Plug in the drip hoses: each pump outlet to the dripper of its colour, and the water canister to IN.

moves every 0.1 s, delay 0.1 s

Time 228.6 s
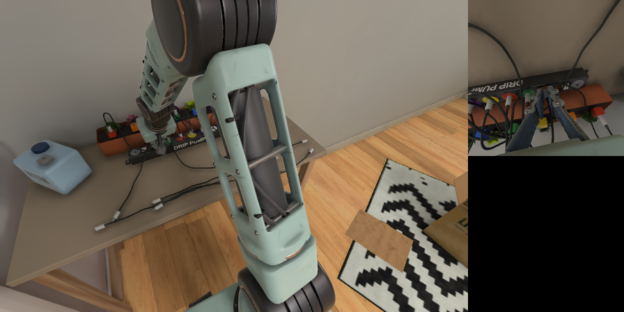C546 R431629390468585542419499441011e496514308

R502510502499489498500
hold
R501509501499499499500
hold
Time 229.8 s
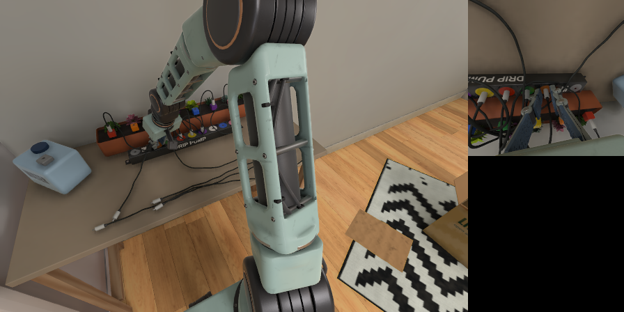C546 R432629390461585537430499428021e506515313

hold
hold
R500498501
R496489504
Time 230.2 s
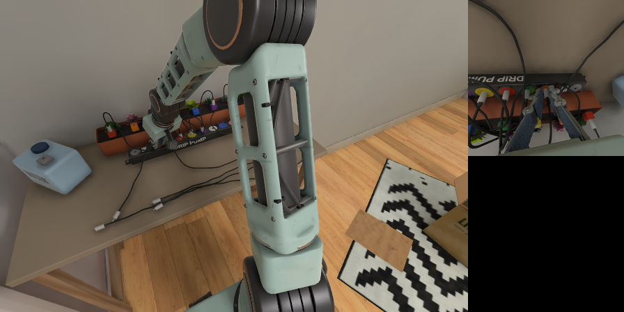C546 R432629390461585536430499428016e506515313

R493481507
R494486506
R498495503
hold
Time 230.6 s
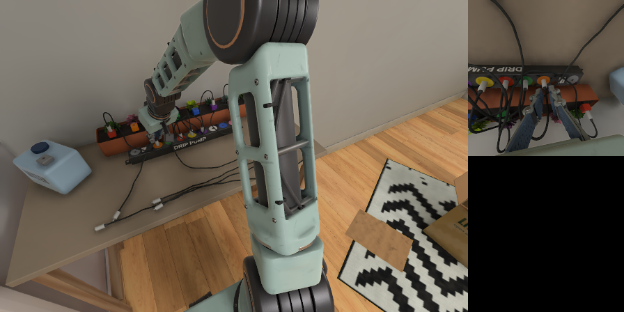C546 R429623392461585536430499428016e506514313

R500500500500500500484
hold
hold
hold
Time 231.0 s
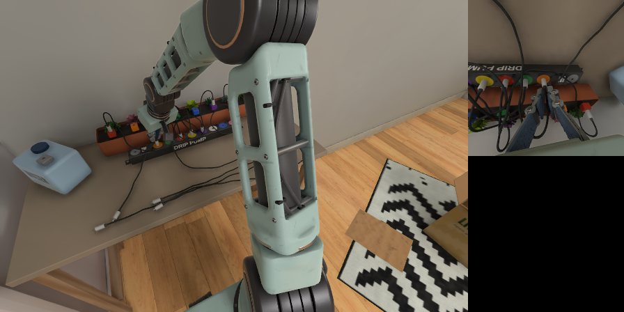C546 R429623392461585536430499428006e506514313

R500501499
R500503499
R501505499499500499500
R501508500
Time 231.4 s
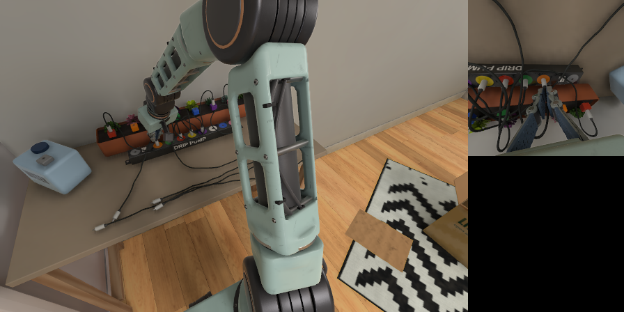C546 R429623393461585537430499428005e505514313

R501510499498501499500
R501511499498507499500
R500511499498513499500
R500510499499510499500
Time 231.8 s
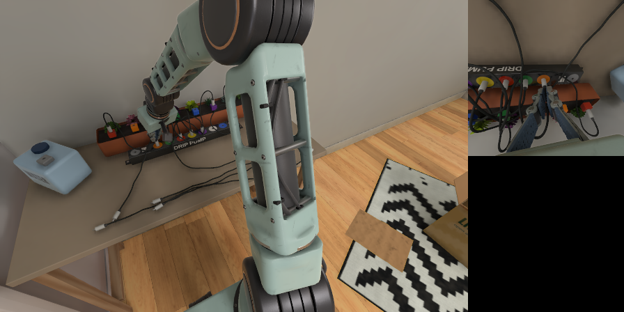C546 R429623393463585538427499431005e503514312

hold
hold
R500505500
R500500500
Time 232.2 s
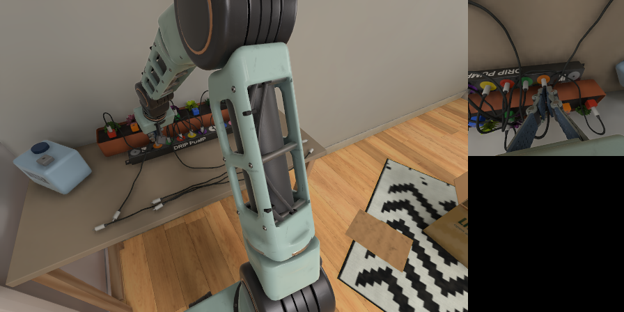C546 R429623393466585541422499438005e499513309

R500499500499500499500
hold
hold
R500499500500500500518
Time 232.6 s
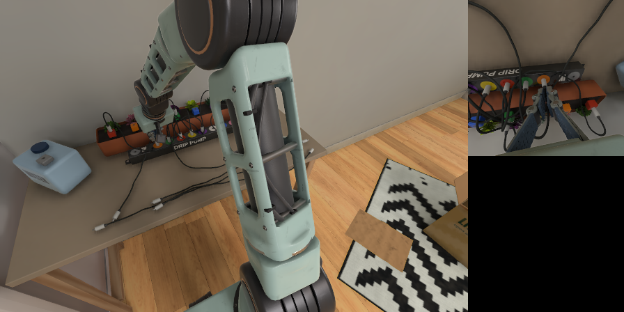C546 R430623392467586540422499438005e500513309

hold
hold
hold
R500500500
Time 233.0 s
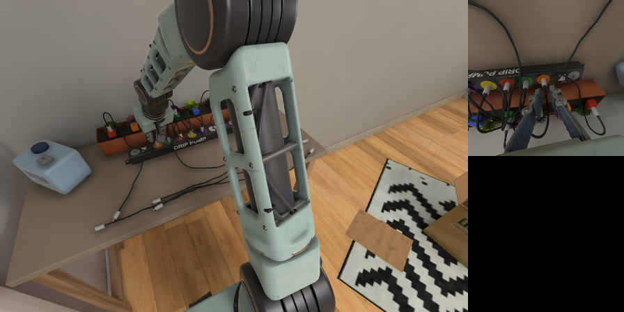C546 R429623392467586540422499438024e500513309

hold
R502494497
R506483492
R510474488496502499500
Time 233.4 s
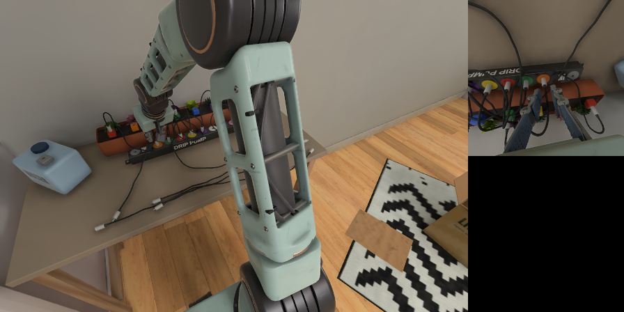C546 R430621391467586540422499438024e500513308

R511470485489505497500
R508470483484507495500
R506471479483507495500
R503475475483507495500
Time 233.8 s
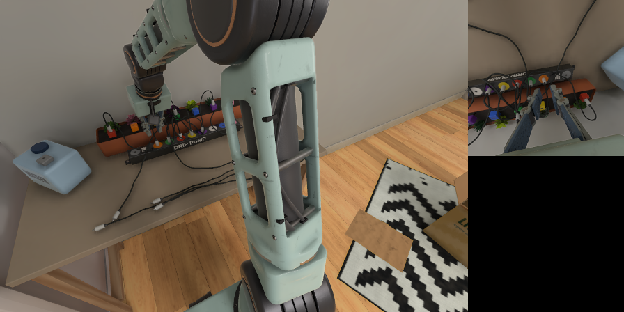C546 R434608385474593527417493445024e504509302

R500478472483507496500e499502505
R496484470483507496500
R494489469482507495500
R491492467482507495500
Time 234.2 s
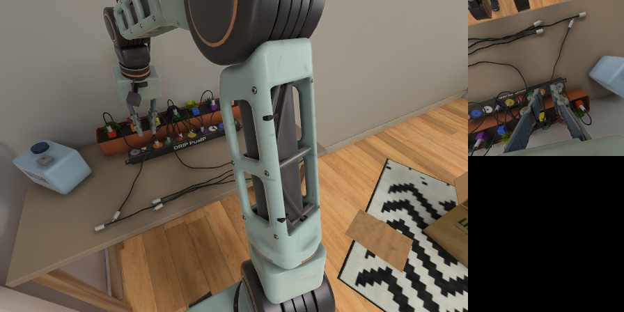C546 R433598370483599502410486458024e502511304

R490495467483507496500
R489497466483507496500
R488499466483507496500
R488501467483507495500
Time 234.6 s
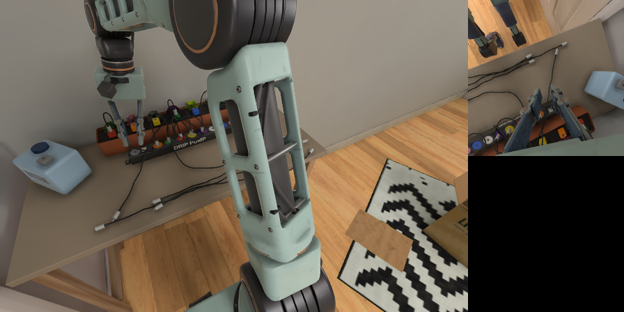C546 R429597357488598482406483470024e499513307

R488502468483506495500
R487504468482507496500
R487505467483507496500
R487506467483507496500
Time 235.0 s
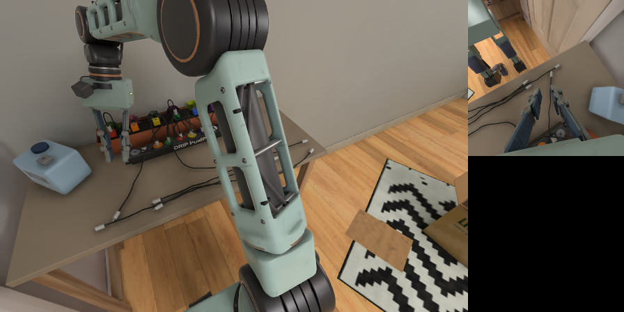C546 R423598343491591459402484485024e494517313

R487507467483507496500
R487510468483507496500
R487512468483507496500
R488515471483507496500
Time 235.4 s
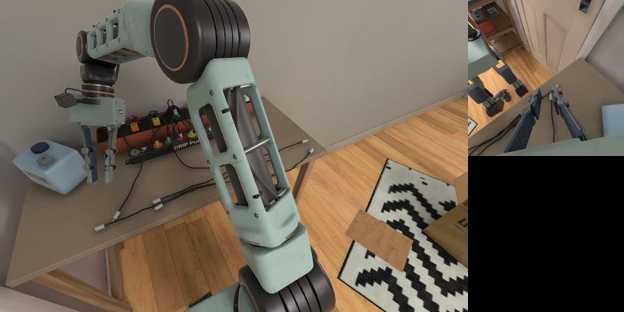C546 R418601329492578438401488499024e490522317

R489520472483507496500
R491526480484507496500
R495533491484507496500
R499539506486506497508
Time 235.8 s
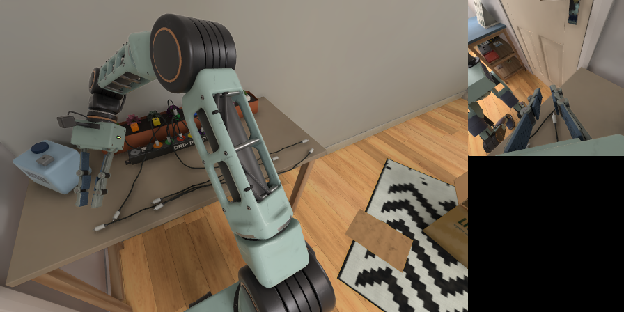C546 R413613318488558420401498513024e485532327

R501542520493503499500
R503539525498501500500
R503530523
R503519516
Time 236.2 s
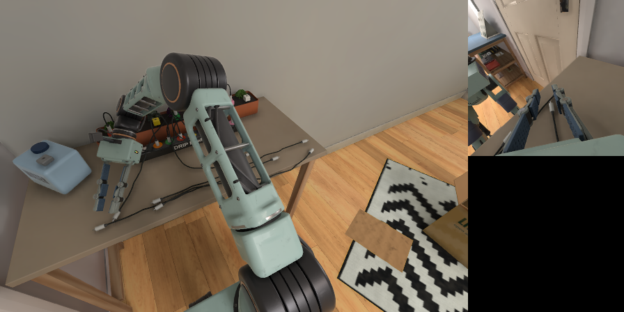C546 R414628326487552416401500515032e482544336

R501508507
R500501501
R500500500
hold
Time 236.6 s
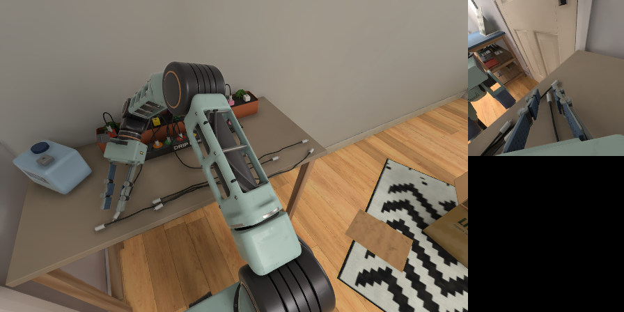C546 R414631329487553416401500516032e481549338

R500503500500501500492
R499508500499501500500
R498512500499501500500
R498514500
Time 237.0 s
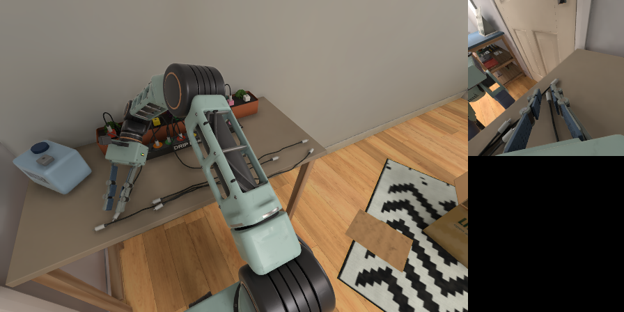C546 R414634329486552416401500517024e481550339

R499511500
R500508500
R500504500
hold
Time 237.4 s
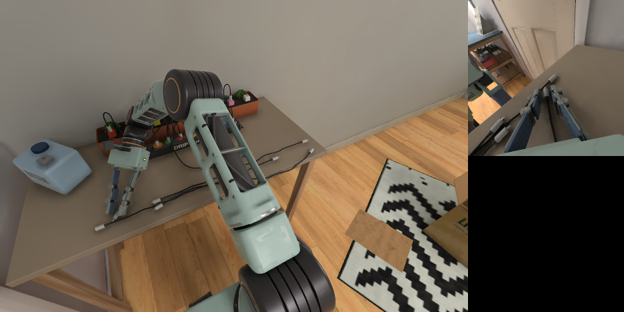C546 R414638329485552416401500517024e480553340

R500500500500500500476
hold
hold
hold
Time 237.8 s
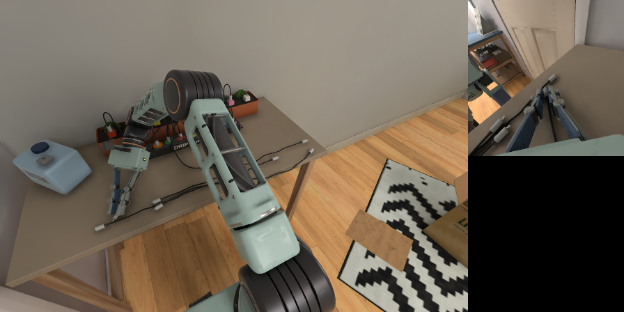C546 R414638329485552416401500517011e480553340

hold
hold
R501491500503499501500
R501481501507498503500
R502475502511496505500
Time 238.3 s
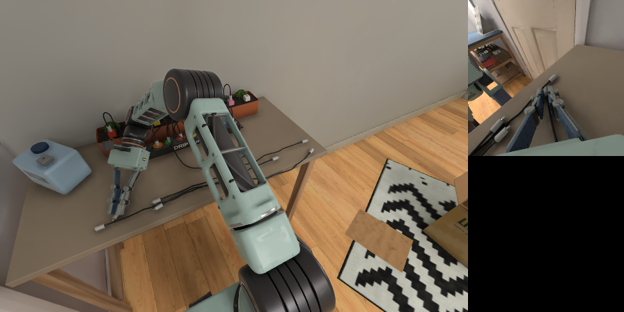C546 R414637329486553416401499517011e481551339

R503475503514494506500
R504475504516494506500
R505475506517494506500
R507477509516493506500
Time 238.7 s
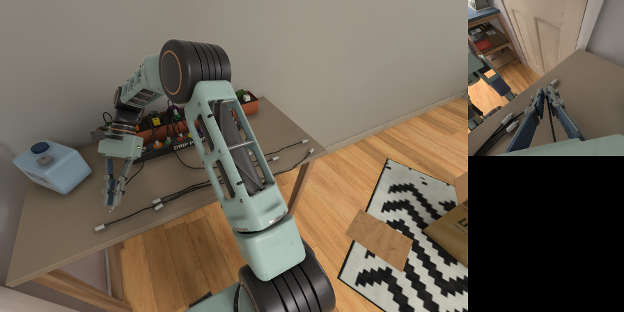C546 R415625331486570430401486507011e486532328

R508480512516493506500
R509481514517494506500
R510482515516494506500
R511485517516494505500
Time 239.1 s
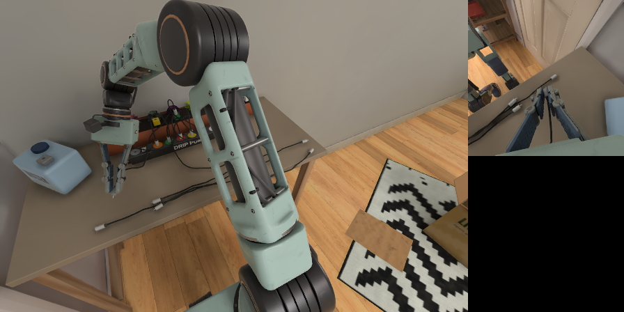C546 R419617335485583446403478494011e491523320

R512487519517493505500
R513488520517493505500
R513490521517493505500
R514492523517493505500
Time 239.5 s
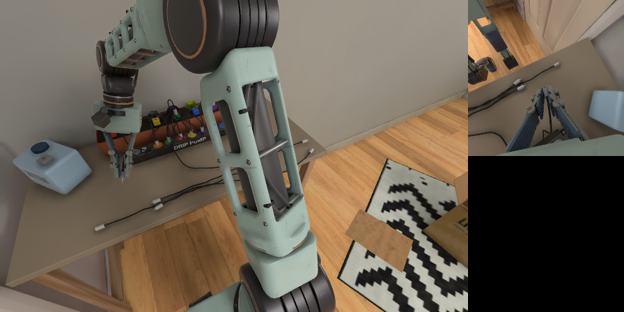C546 R424611343482592467406473478011e497515310

R514493523516493505500
R514494525517493504500
R514496527517493504500
R515497529516492504500
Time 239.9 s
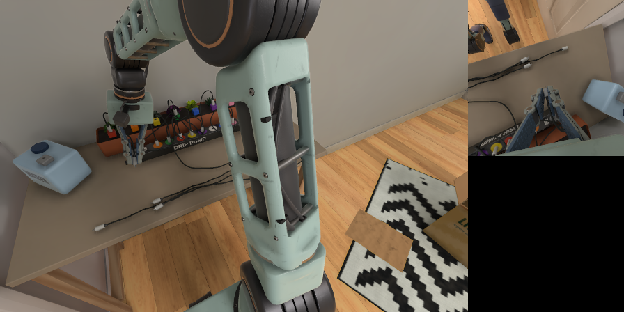C546 R430608354477597489411474461011e503509301

R515498531516491504500
R514498533516491503500
R514499536516491503500
R511500540515490503500
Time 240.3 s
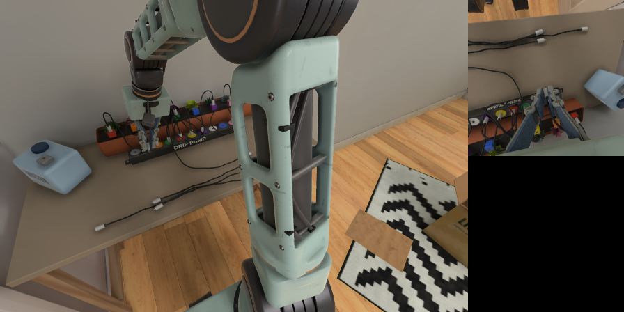C546 R437607368471595509419481444011e507507297

R507500544515489502500
R500501547515488502500e507507522
R493502548514488503500
R485502548511489503500
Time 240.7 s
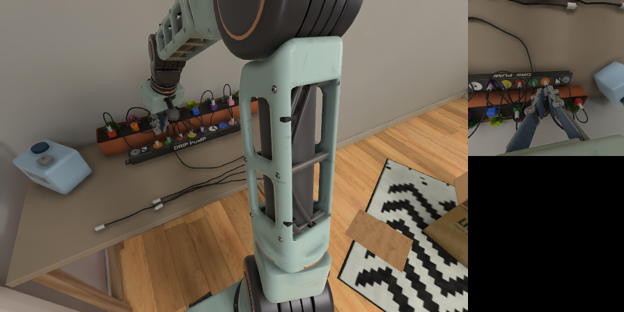C546 R439607387464590524431492428011e510509302

R478502546509491502500
R477501538505495502500
R481500528
R489500516
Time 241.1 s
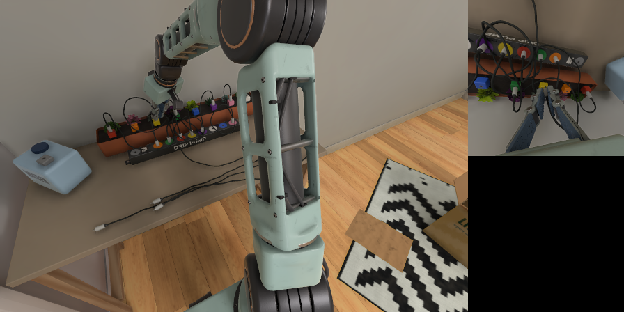C546 R432608406458586530442499419011e509517317

R496500505501501500500
hold
hold
hold
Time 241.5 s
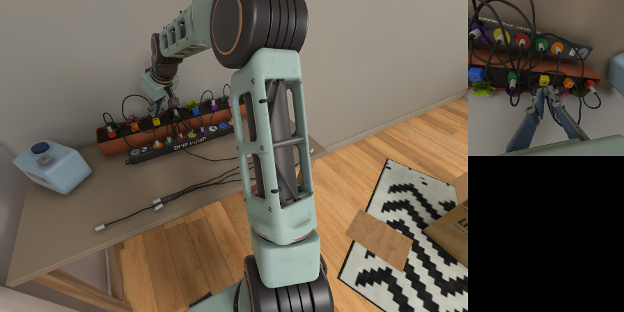C546 R429608410458585531441500419011e506519320

hold
hold
hold
hold
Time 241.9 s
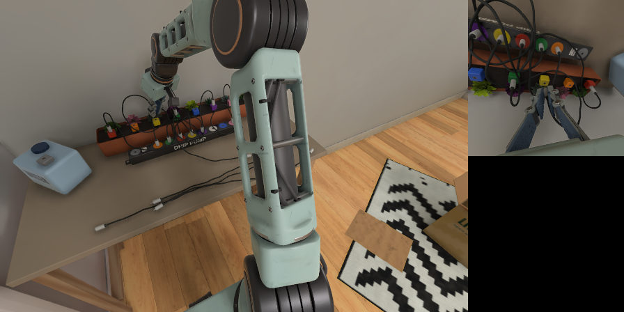C546 R429608410458585531441500419011e506519320

hold
hold
hold
hold
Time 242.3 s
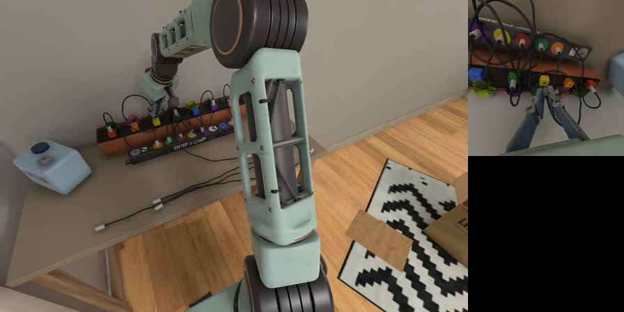C546 R429608410458585531441500419011e506519320

hold
hold
hold
hold
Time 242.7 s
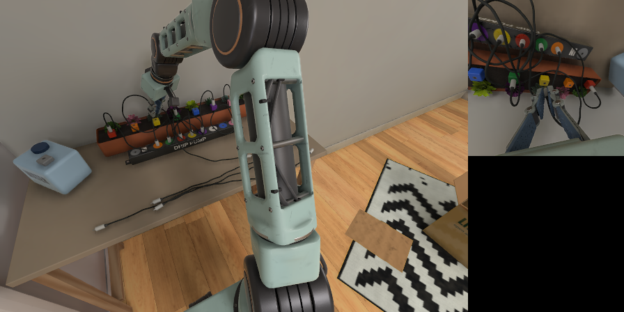C546 R429608410458585531441500419011e506519320

hold
hold
hold
hold
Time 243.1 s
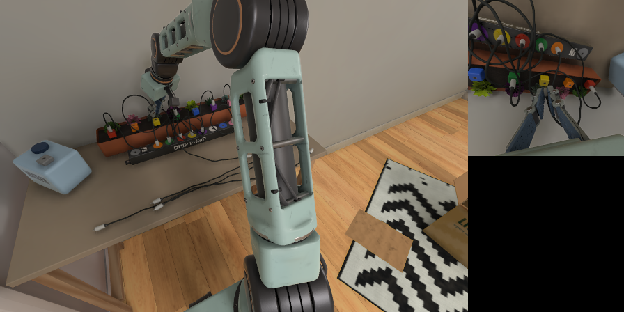C546 R429608410458585531441500419011e506519320

hold
hold
R499506501501500501500
R499510502502500501500
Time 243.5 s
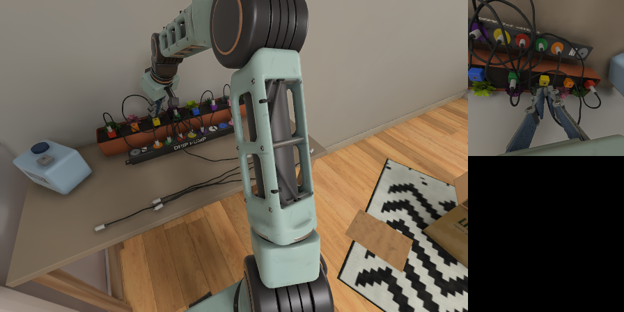C546 R429608410458585531441500419011e506519320

R499509502502500501500
R499505501
R500504500
R500504500
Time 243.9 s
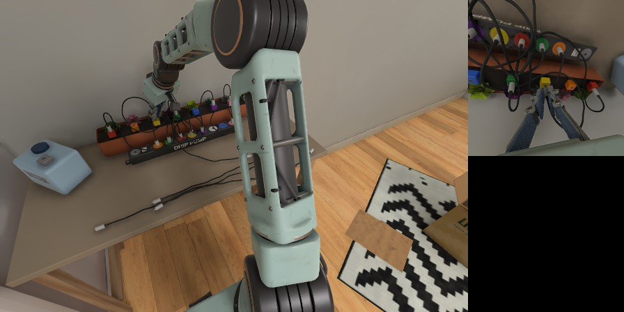C546 R428612411456584533441501419011e507520321

hold
hold
R500504499499504499500
R499504499498508499500
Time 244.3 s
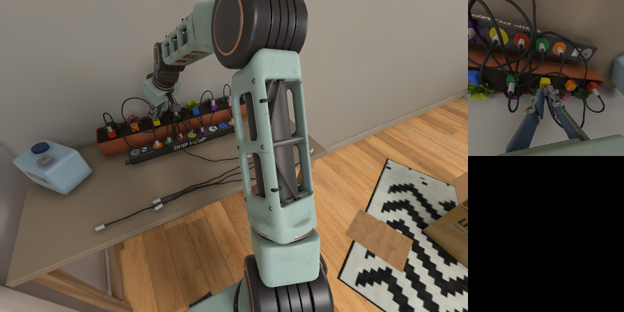C546 R428612411456584533441501419011e507520321

R499506499498511499500
R498508498498513499500
R498511498498515499500
R497510498498516500500
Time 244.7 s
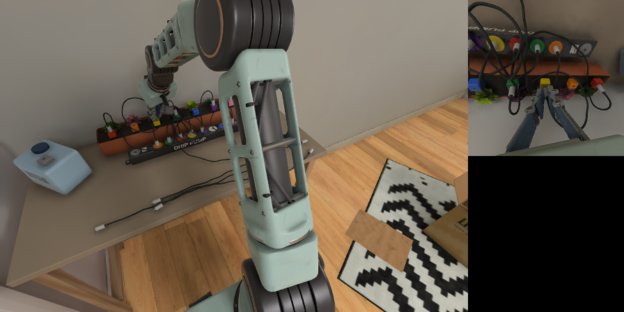C546 R428613410463585538429501430011e501518318

R498510497498518500500
R497511498498519500500
R497511498498519499500
R497511498498515499500
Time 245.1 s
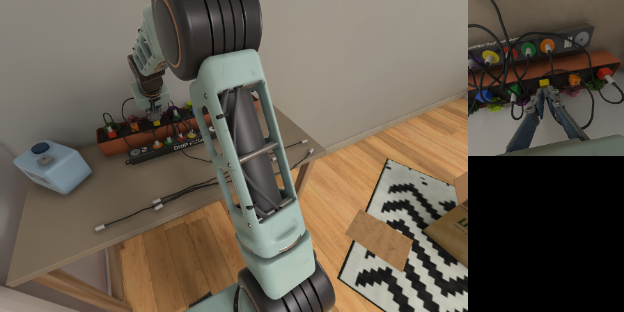C546 R427614410474584547413500451011e491517311

R499511499498502500500
R501511499498489500500
R502510500497483499500
R501509500498484498500
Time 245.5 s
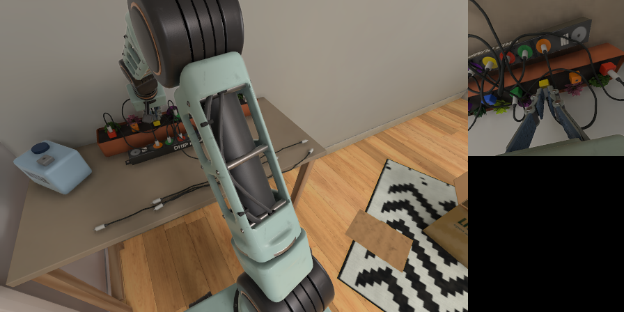C546 R427614410476584549411500455011e489517310

R500509499498497498500
R498509498498510499500
R498508498499509499500
hold
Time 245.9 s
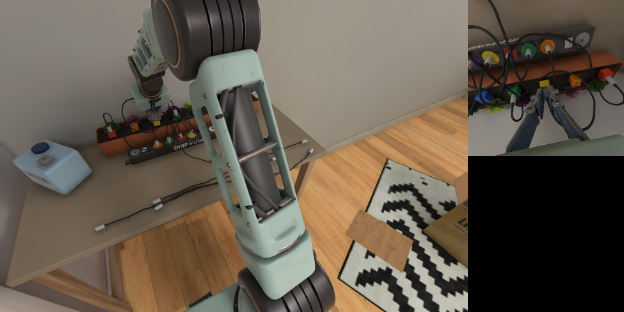C546 R427614410474584547413501450011e491517312

R499508499
hold
R499508499498502499500
R498509499497508499500
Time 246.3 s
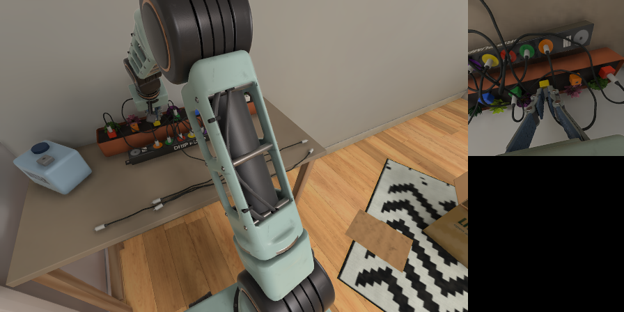C546 R427614410475584548412501452011e490517311

R498509499498512500500
R500509500499502500500
R501509501498488499500
R502509502498482499500
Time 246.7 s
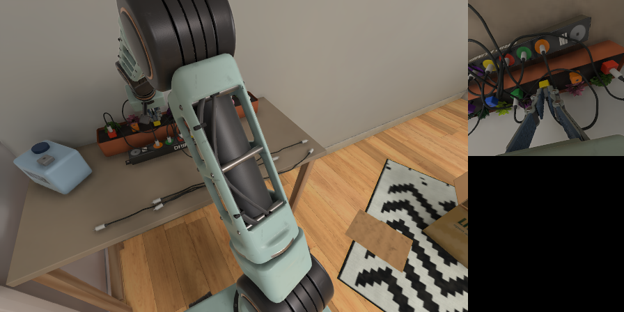C546 R427614410479584550408501460011e486518309

R502508502499483499500
R501508501499489498500
hold
hold
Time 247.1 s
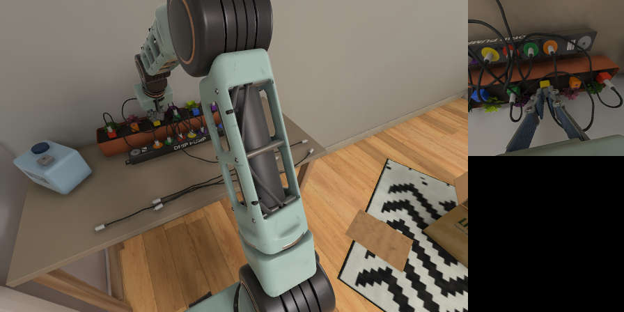C546 R427615410468584543420500441011e495518315

R500503500499500500500
R499499501
R499498501
hold
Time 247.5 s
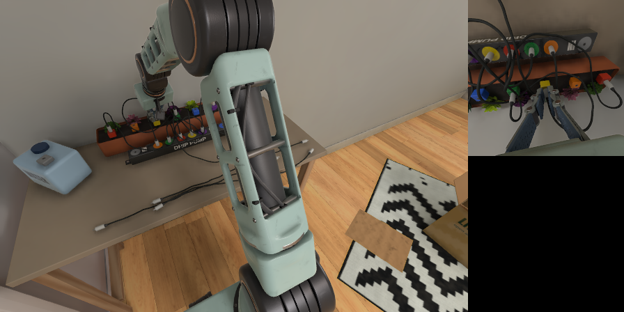C546 R428615410468585543420500440011e496518314

R499498500501500500500
hold
hold
hold
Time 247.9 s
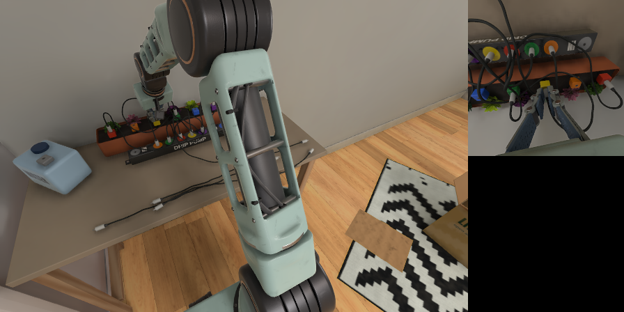C546 R428615410469585543420501440011e495518314

R500499501500500500510
R500499501500500500505
R500500500
hold
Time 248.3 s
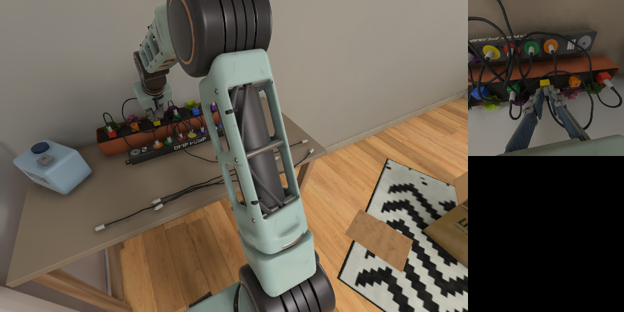C546 R428614410469585543420501440016e495518314

R500500500
R497490504
R494482508
R495486506
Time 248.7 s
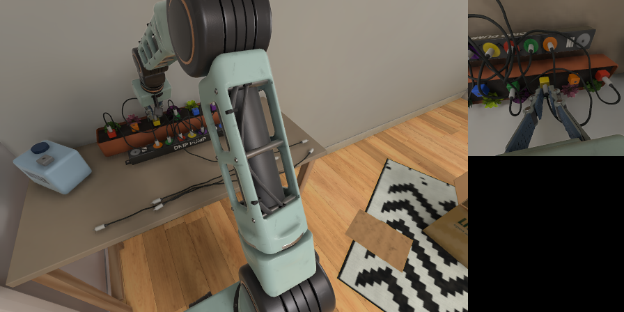C546 R427611411469585543420501440016e495518314

hold
hold
R500501500500500500492
R500500500500500500492
R500500500500500500492
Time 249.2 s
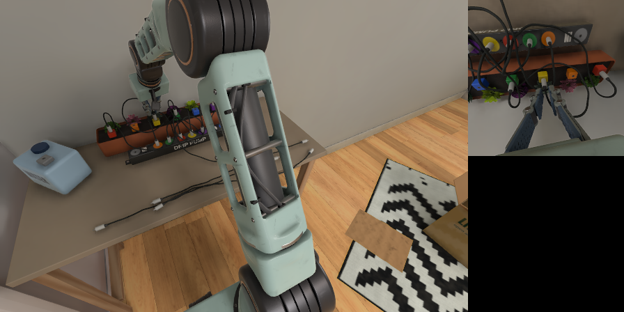C546 R426609412469585542420501440016e495518315

R500500500500500500495
hold
hold
hold
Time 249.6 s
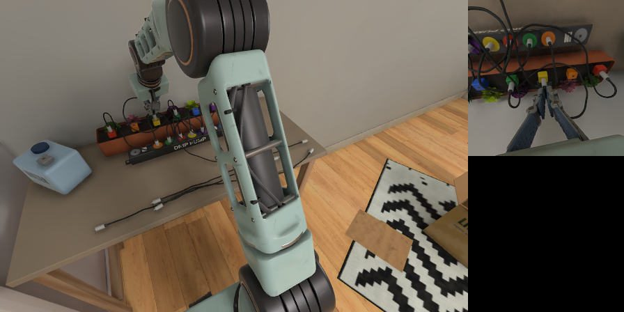C546 R426609412469585542420501440005e495518315

R501503500
R501505500
R501508500499500499500
R501510500498501498500
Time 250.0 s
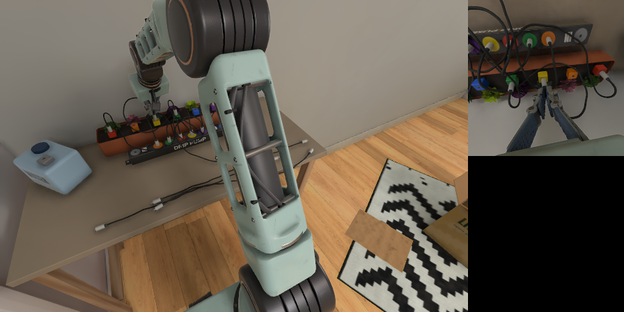C546 R426609413469585543420501440005e495518315

R500511499498507499500
R500511499498513499500
R500510499499510499500
hold
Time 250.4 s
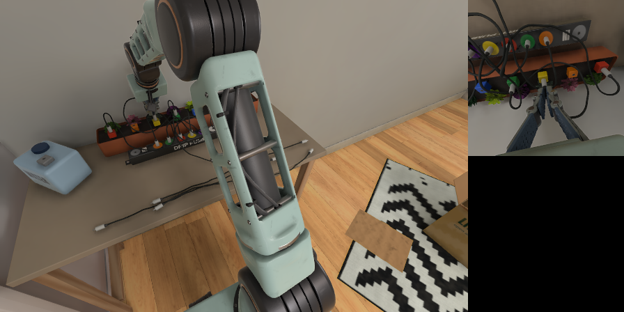C546 R425609413474585545414501448005e491518314

hold
R500505500
R500500501
R500499501
